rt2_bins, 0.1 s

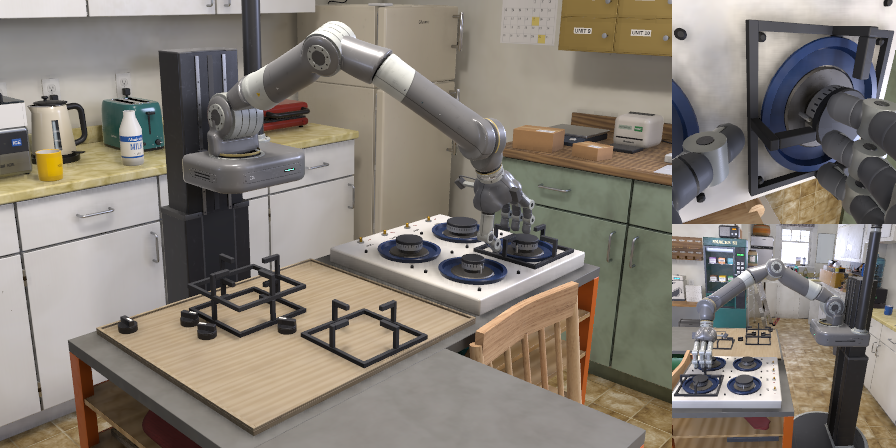R 721 287 105, -1 47 -88, 2 88 47, 58, tips 0 -42 176, 30 39 178, 0 39 178, -30 39 178. Base. Camera 1625 -1165 645, -68 67 -30, 70 71 0

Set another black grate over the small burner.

0 123 114 137 128 128 128 158 128 128 128 128 128 128 128 129 128 128 128 128 128 128 128
